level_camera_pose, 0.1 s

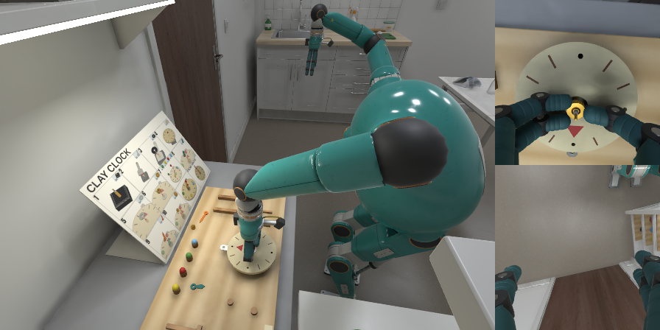R 312 382 1286, 0 100 0, -37 0 -93, 126, tips 0 -75 146, 12 74 147, -12 74 147. L -4 600 407, 1 100 0, -17 0 -99, 11, tips 0 15 129, 12 -14 130, -12 -14 130. Base. Camera 645, -2 61 80, 100 3 0
R578595572500600500463500407126t500500500i500500500m500500500 L499650352501600500483500401011t500500500i500500500m500500500 B500500500

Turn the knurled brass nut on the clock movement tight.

L499650352500600500439500421000t500492496i500507497m500508496
